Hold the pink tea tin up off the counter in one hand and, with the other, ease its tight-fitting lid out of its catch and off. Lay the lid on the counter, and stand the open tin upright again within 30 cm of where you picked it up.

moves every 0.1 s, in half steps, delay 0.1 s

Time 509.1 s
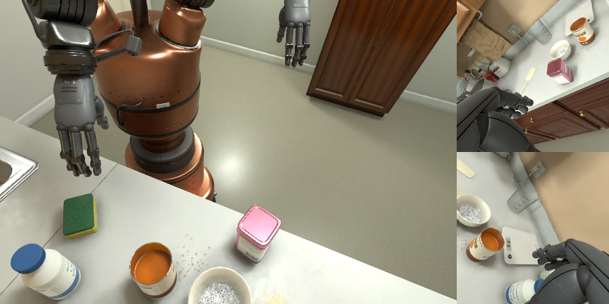C549 R450587322500600501512501401081t513490603i518589604m503590605r489590602e408512408 L533577391500600500487500599081t513510603i518411604m503411605r489410602e501497475

hold
L501502498499498502500
R504500499500498500500 L504504495499498504500
R509502498500496500500 L507510490497494510500
R511504499500496500500 L510516482495490515500
R515506498500494500500 L513522477494488521500
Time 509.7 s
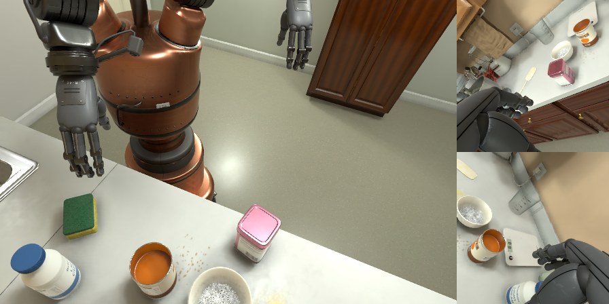C549 R451587322500600501513501401081t513490603i518589604m503590605r489590602e409513407 L534579389495600498484501599081t513510603i518411604m503411605r489410602e503497474

R520506496500492500500 L517528472493486525500
R523508494500490500500 L518532466491484529500
R526508495500488500500 L521536464491482529500
R526510495500488500500 L522540463491480531500
R527510493500488500500 L520542460489480530500
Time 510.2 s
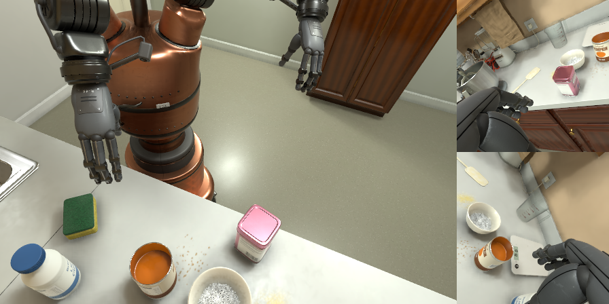C549 R457590320500600501522501403081t513490603i518589604m503590605r489590602e410515405 L538588380471595489469502595081t513510603i518411604m503411605r489410602e510500461

R526510495500488500500 L519546458487478530500
R528508496498488499500 L516550453488478528500
R528508498498488499500 L517556451488478528500
R527510502500488500500 L515560448486478527500
R528510504500488500500 L514564446484478526500
